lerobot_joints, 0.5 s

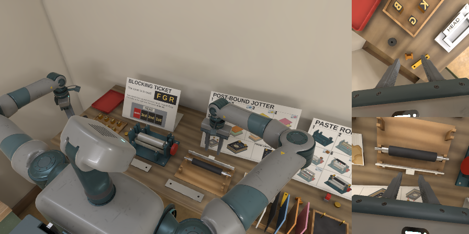R joints 96 28 -103 98 -83 80 -111, 604 -110 80, -5 0 -100, 0 100 0, 48. L joints 95 86 -101 88 -89 84 -40, 474 683 67, 0 0 -100, -67 -74 1, 63. Torso joints 670. Base. Camera -123 -306 992, 64 35 -68, 46 -89 -2
{"right_j1.pos": 96.1, "right_j2.pos": 27.6, "right_j3.pos": -102.9, "right_j4.pos": 97.5, "right_j5.pos": -83.3, "right_j6.pos": 80.0, "right_j7.pos": -111.4, "right_grip.pos": 38, "left_j1.pos": 95.2, "left_j2.pos": 85.6, "left_j3.pos": -101.4, "left_j4.pos": 88.3, "left_j5.pos": -89.3, "left_j6.pos": 83.8, "left_j7.pos": -39.8, "left_grip.pos": 49, "t1.pos": 670.3, "forward.pos": 0.0, "left.pos": 0.0, "turn_left.pos": 0.0}

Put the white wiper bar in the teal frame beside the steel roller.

{"right_j1.pos": 95.6, "right_j2.pos": 27.6, "right_j3.pos": -104.1, "right_j4.pos": 97.5, "right_j5.pos": -84.0, "right_j6.pos": 78.5, "right_j7.pos": -111.9, "right_grip.pos": 38, "left_j1.pos": 95.2, "left_j2.pos": 85.6, "left_j3.pos": -101.4, "left_j4.pos": 88.3, "left_j5.pos": -89.4, "left_j6.pos": 83.9, "left_j7.pos": -39.7, "left_grip.pos": 49, "t1.pos": 669.9, "forward.pos": 0.1, "left.pos": 0.0, "turn_left.pos": 0.0}
